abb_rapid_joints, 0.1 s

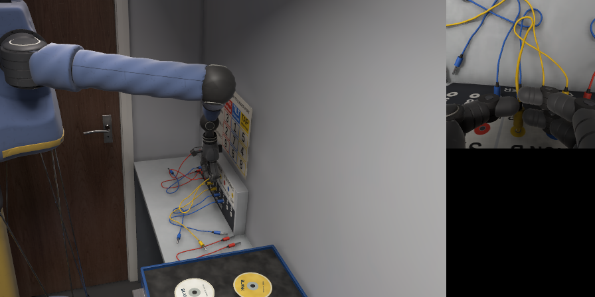R joints 90 37 -117 103 -63 -10 75, 731 -209 161, 7 -2 -100, 17 99 0, 0, tips 0 -13 157, 15 6 159, -15 13 160. Torso joints 945. Base. Camera -64 -1661 1144, 45 77 -45, 88 -48 6
MoveAbsJ [89.9,36.7,-117.1,103.0,-62.8,-10.0,74.6], vmax, fine, tool0;
g_MoveTo 0.3;
Set_thumb [0.0,-13.2,157.3];
Set_index [15.2,5.8,159.4];
Set_middle [-15.2,13.4,159.9];
Set_torso [945.4];
Set_base [0.0,0.0,0.0];

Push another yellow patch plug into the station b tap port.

MoveAbsJ [89.8,36.3,-116.9,101.3,-62.7,-9.5,73.6], vmax, fine, tool0;
Set_thumb [0.0,-11.5,156.6];
Set_index [15.2,4.6,158.4];
Set_middle [-15.2,10.7,158.5];
Set_base [0.1,0.0,0.0];
